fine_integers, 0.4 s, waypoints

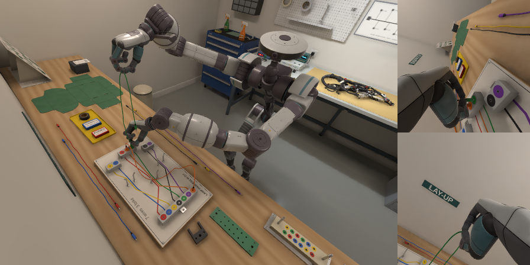R 912 -276 461, 42 0 -91, 91 1 42, 0, tips 24 50 134, 28 64 135, 9 55 78. L 931 -295 78, 62 -4 -79, 0 100 -5, 0, tips 24 -47 133, 28 -68 135, 9 -54 92. Base. Camera 1207 352 777, -59 -45 -67, -68 72 11
91217,-27639,46097,19739,19904,4335,0,2351,4988,13372,2786,6449,13534,867,5548,7829,93078,-29488,7842,-235,24774,-666,0,2433,-4731,13330,2761,-6756,13535,865,-5420,9245,0,0,0

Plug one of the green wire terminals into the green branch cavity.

91215,-27630,46106,19918,19848,4285,53,2801,7134,11963,3263,4474,12122,866,5550,7819,93083,-29443,7840,-236,24778,-665,0,2622,-6373,12487,3092,-5151,12615,864,-5421,8846,-8,4,2
